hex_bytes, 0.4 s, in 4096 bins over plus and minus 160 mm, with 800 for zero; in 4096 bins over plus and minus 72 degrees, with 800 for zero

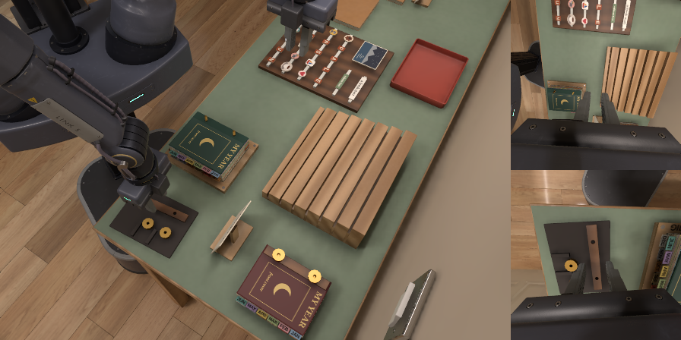R -224 806 381, 0 100 0, 43 0 90, 34. L 74 564 585, 0 100 0, 85 0 -53, 18. Base. Camera 1654, -1 87 49, 100 1 0

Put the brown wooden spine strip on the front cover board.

7FF7FC92E8008007F3B0E801805802800800800D63800800800
